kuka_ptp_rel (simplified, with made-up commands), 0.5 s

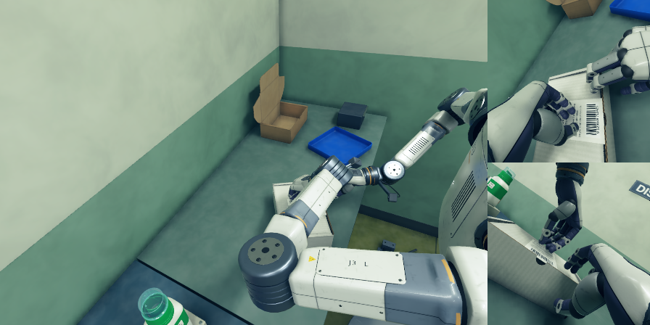R joints 6 67 -62 125 103 36 -61, 420 -167 854, 64 33 -69, 59 36 72, 52, tips 15 12 124, 23 79 125, 6 79 125, -10 40 66, -21 39 60. L joints 77 16 -98 111 42 -72 74, 446 -77 884, -6 3 -100, -86 50 6, 15, tips 15 -34 124, 21 -64 127, 4 -64 127, -13 -60 122, -28 -62 109. Torso joints 702. Base. Camera 283 508 1564, 43 -64 -64, -87 -49 -9

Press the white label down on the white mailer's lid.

R: PTP_REL {A1 -3.81, A2 1.75, A3 -2.52, A4 4.70, A5 -2.39, A6 5.75, A7 -13.95}
R: GRIP(53.9)
R: SET_index({index_x 0.6, index_y 1.5, index_z 1.1})
R: SET_middle({middle_x 0.0, middle_y 1.0, middle_z 0.4})
L: PTP_REL {A1 2.81, A2 6.80, A3 -0.05, A4 -8.79, A5 10.52, A6 16.09, A7 -23.32}
L: GRIP(10.1)
L: SET_index({index_x 0.0, index_y 2.7, index_z -1.0})
L: SET_middle({middle_x -0.1, middle_y 2.0, middle_z -1.0})
